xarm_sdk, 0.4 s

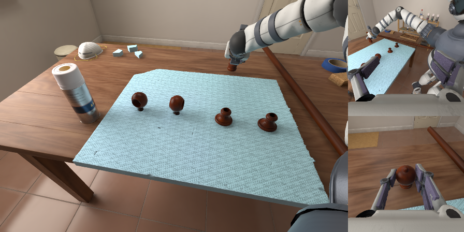R 529 -648 81, 49 -67 -56, -81 -59 0, 44. L 320 66 315, -34 -91 -25, -94 33 9, 120. Camera 123 -46 404, 58 -40 -71, -57 -82 0
right.set_servo_cartesian([529.4, -647.9, 80.7, 179.6, -56.0, -53.6])
right.set_gripper_position(314)
left.set_servo_cartesian([320.2, 66.1, 315.3, 160.5, -74.9, -90.2])
left.set_gripper_position(850)

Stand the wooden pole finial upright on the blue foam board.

right.set_servo_cartesian([524.4, -584.7, 124.5, 179.7, -55.7, -45.3])
right.set_gripper_position(246)
left.set_servo_cartesian([320.1, 66.3, 315.2, 160.5, -74.8, -90.2])
